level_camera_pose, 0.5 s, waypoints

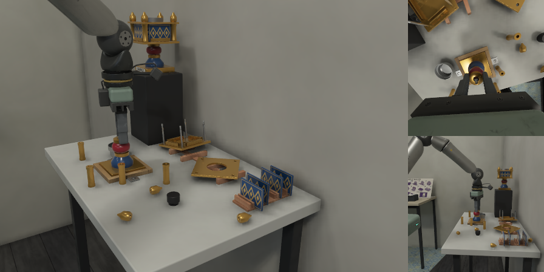R -191 270 788, 0 100 0, 34 0 -94, 30. Base. Camera 357, 0 32 95, 100 -1 0
R452568447500600500534500406030 B500500500

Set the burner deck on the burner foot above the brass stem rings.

R452568447500600500533500406104
